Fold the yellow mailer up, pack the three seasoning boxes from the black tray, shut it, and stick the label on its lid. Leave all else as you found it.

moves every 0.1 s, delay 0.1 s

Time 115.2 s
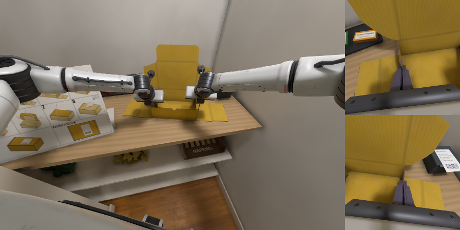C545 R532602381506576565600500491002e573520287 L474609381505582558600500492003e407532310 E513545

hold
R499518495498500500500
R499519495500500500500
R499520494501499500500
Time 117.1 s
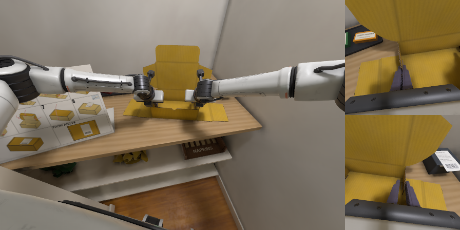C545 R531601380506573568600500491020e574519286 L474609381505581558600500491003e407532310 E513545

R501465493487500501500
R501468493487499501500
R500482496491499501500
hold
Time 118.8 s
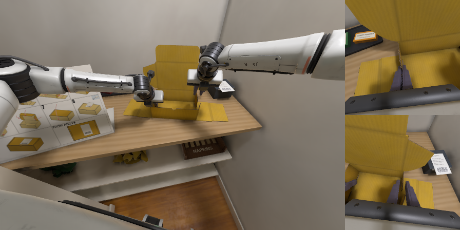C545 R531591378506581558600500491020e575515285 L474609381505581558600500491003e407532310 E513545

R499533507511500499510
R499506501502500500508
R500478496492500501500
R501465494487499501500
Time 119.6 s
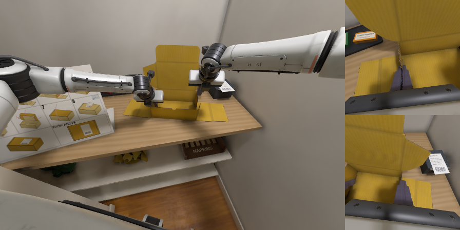C545 R537586374508582557599497489000e581509281 L474609381505581558600500491003e407532310 E513545

R540519506507500501500
R539519513503498504500
R539514515500497505500
R542508505495498503500
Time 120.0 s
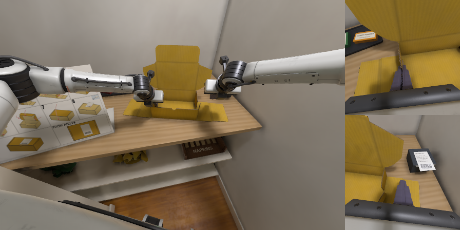C545 R555592377506577564599501490000e593514277 L474609381505581558600500491003e407532310 E513545

R544503493491499501500
R542503486488499500500
R536506483487500499500
R522506488491500499500
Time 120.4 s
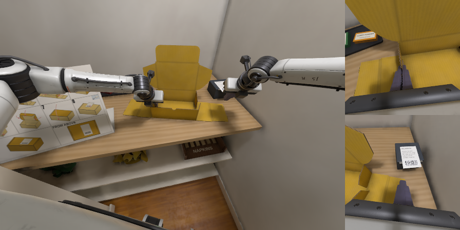C545 R574594373503585552600501492000e602517272 L474609381505581558600500491003e406532310 E513545

R510503495496500500500
R503502499
hold
hold
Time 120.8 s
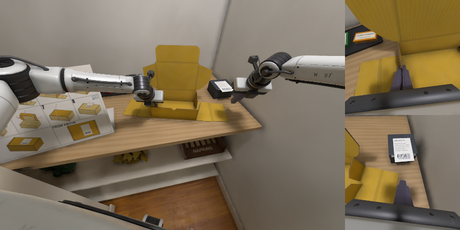C545 R578595370503588547600501492000e603517271 L474609381505581558600500491003e407532310 E513545

hold
R499515501
R499530500
R498536500
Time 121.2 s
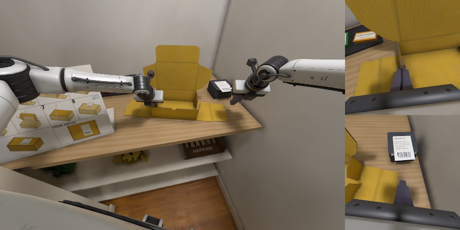C545 R578602370504588547600500491000e603520272 L474609381505581558600500491003e407532310 E513545

R497532500500501500500
R496520501
R495507502
R495501501
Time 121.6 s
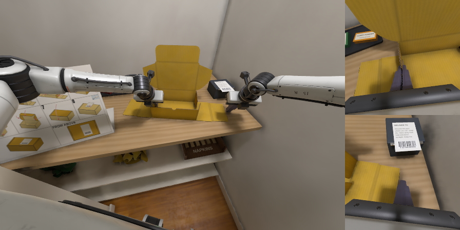C545 R576610370504588547600500491000e601524274 L474609381505581558600500491003e407532310 E513545

R495500501
R495496501
R496491501
R495486502
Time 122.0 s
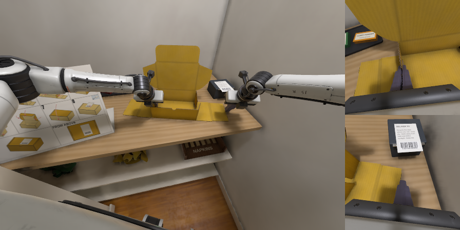C545 R575608370505588547600500490000e601523274 L474609381505581558600500491003e406532310 E513545

R493483502
R489481502e495487500
R485481502
R482483503
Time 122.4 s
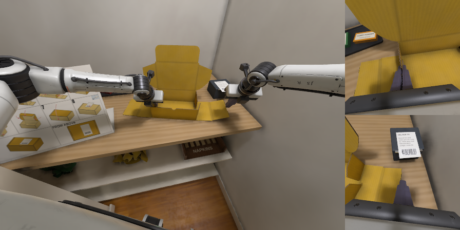C545 R572600370505588547599499490000e599518274 L474609381505581558600500491003e406532310 E513545

R481486503
R483490503
R484494502
R489498502
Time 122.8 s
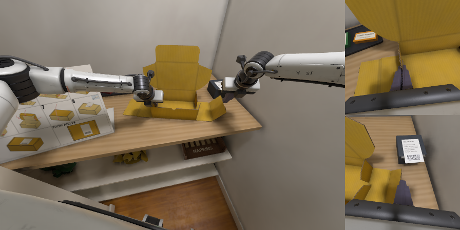C545 R567594371505588547600499490000e596515275 L474609381505581559600500491003e406532310 E513545

R495504501
R507515500
R518528499
R522539499
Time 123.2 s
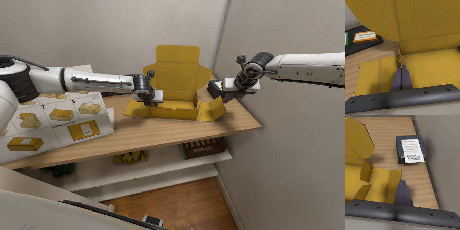C545 R571598371505588548600499490000e599517275 L474609381505581559600500491003e406533310 E513545

R518541499
R506527500
R496508501
R493492501
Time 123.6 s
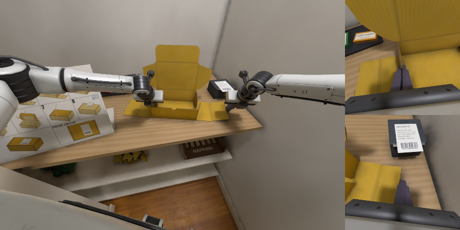C545 R575609370504588547600500491000e600523275 L474609381505581559600500491003e407532310 E513545

R492483501
R489478502
R486476502
R484476502e491485502
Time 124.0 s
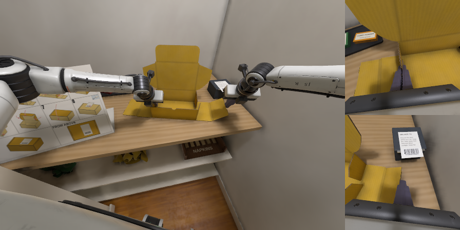C545 R570600371504588547600500491000e599518275 L474609381505581559600500491003e406532310 E513545

R483478502
R482477503
R480477503500500500540
R478479504500500500540
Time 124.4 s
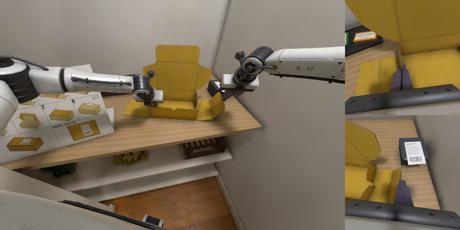C545 R562589371504588547600500491000e595513275 L474609381505581559600500491003e406532310 E513545

R475481505500500500540
R472483508500500500540
R473484512500500500540
R478485514500500500540
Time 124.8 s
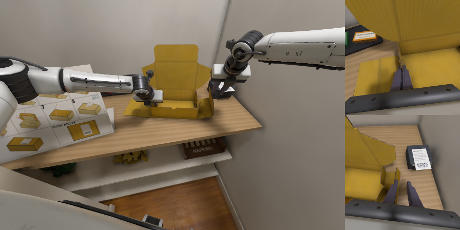C545 R551581374505588547600500491048e586510279 L474609381506581559600499491003e406533309 E513545

R485489514500500500540
R487492514
R485494513
R485497513
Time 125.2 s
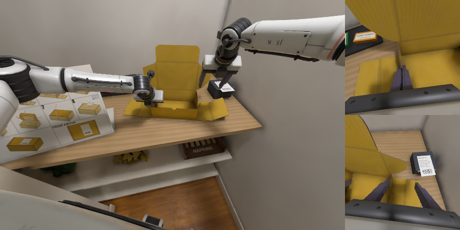C545 R544576380504588547600500491088e577511283 L474609381505581559600500491003e407532310 E513545

R487500512
R488503511
R488505510
R487508507
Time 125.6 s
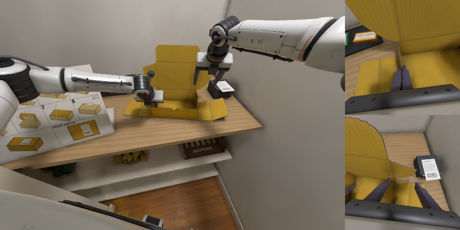C545 R538577384504588547600500491088e569515286 L474609381505581559600500491003e407532310 E513545

R486511504
R485511503
R485511503
R487515502
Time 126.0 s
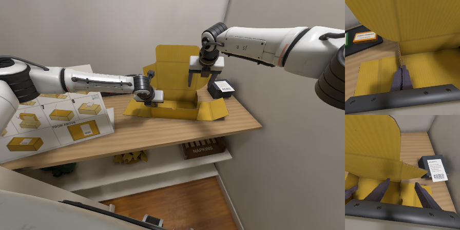C545 R532581385504588547600500491088e563518287 L474609381505581559600500491003e407532310 E513545

R490519502
R494520502
R495522501500500500488
R498521501
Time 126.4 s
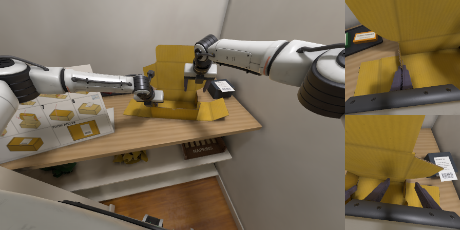C545 R528590385505588547600500490088e561522288 L474609381505581559600500491003e407532310 E513545

R500519501501500500466
R501514502506500499500e509494497
R499510501511500499500e513487496
R499509500513500499500
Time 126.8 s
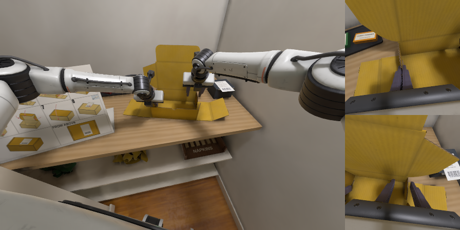C545 R528596386506583555600500490054e564521288 L474609381505581559600500491003e407532310 E513545

R499509500513500499500e511493497
R499509501513500499500e509499499
R499509501513500499500e509506500
R500510502513500499497e509512501
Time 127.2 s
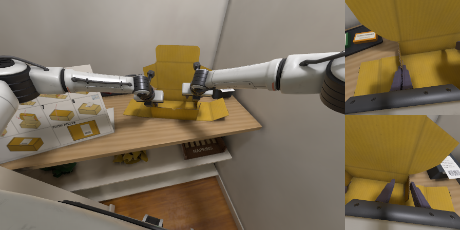C545 R528600385507570571600500491054e568520287 L474609381505581559600500491003e407532310 E513545

R501509502512500499476e510515501
R505510499509500499500e512514500
R509512497505500500460e511509499
R509509499502500500460e507504499
